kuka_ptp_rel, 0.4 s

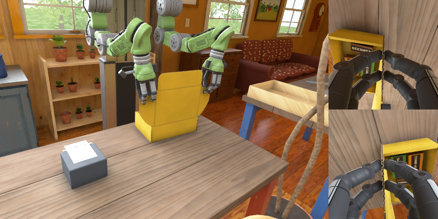R joints -1 -9 82 40 131 147 -47, 522 -145 208, -1 17 -99, -99 13 3, 0, tips 18 -7 146, 18 6 146, -18 7 146, -18 -7 146. L joints 0 -10 83 39 70 -147 -109, 521 158 208, -1 -17 -98, 99 13 -3, 0, tips 18 6 146, 18 -7 146, -18 -7 147, -18 6 146. Torso joints 747. Base. Camera 1243 -520 538, -77 49 -41, 51 86 7

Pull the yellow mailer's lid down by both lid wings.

R: PTP_REL {A1 -1.93, A2 -6.52, A3 -3.14, A4 14.45, A5 -3.03, A6 1.32, A7 26.42}
L: PTP_REL {A1 -1.95, A2 -10.82, A3 6.81, A4 4.76, A5 -8.23, A6 7.74, A7 20.85}
